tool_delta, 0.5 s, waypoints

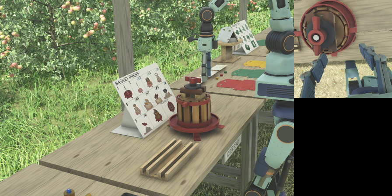R 253 447 1673, -1 100 0, 33 0 95, 84. Base. Camera 1509, -2 31 95, 100 6 0

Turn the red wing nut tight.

R540456498500499500478 B500500500
